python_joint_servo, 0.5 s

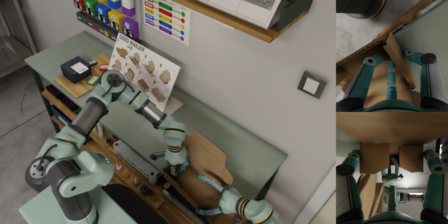R joints 58 48 -78 99 -65 49 34, 465 -62 60, -1 90 -44, -87 20 45, 137, tips 0 -79 147, 70 41 146, -60 35 150. L joints 101 24 -124 104 -103 65 142, 474 102 22, 0 -7 -100, 9 99 -7, 19, tips 0 32 147, 8 -6 148, -9 -6 148. Torso joints 330. Base. Camera -66 -347 1106, 51 47 -72, 68 -73 0
right.servo_j([1.013, 0.833, -1.360, 1.729, -1.140, 0.850, 0.600])
right.gripper.move(0.137)
right.move_thumb(0.000, -0.079, 0.147)
right.move_index(0.070, 0.041, 0.146)
right.move_middle(-0.060, 0.035, 0.150)
left.servo_j([1.757, 0.424, -2.164, 1.809, -1.800, 1.126, 2.482])
left.gripper.move(0.019)
left.move_thumb(0.000, 0.032, 0.147)
left.move_index(0.008, -0.006, 0.148)
left.move_middle(-0.009, -0.006, 0.148)
torso.move(0.330)
base.move(0.000, 0.000, 0.000)

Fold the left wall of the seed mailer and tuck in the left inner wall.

right.gripper.move(0.142)
right.move_thumb(0.000, -0.096, 0.138)
right.move_index(0.084, 0.048, 0.137)
right.move_middle(-0.081, 0.047, 0.139)
left.servo_j([1.756, 0.424, -2.164, 1.808, -1.800, 1.126, 2.482])
left.gripper.move(0.028)
left.move_thumb(0.000, -0.003, 0.129)
left.move_index(-0.028, 0.016, 0.112)
left.move_middle(0.028, 0.016, 0.112)
